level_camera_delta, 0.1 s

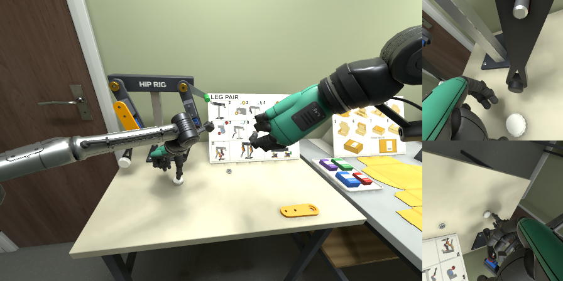R 137 143 324, -14 42 90, -69 60 -39, 46, tips 15 16 125, 24 77 125, 6 77 125, -10 40 66, -21 39 60. L -118 350 407, 1 100 -1, 73 -1 -69, 52, tips 15 -13 124, 24 -80 125, 6 -80 125, -10 -40 66, -21 -39 60. Base. Camera 405, 2 48 88, 100 -4 0

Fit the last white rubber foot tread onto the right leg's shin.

R550499480489481463499t500500500r500500500l500500499 L510510505501490501499t500500500i500501500r500500499l501500499 B500500500
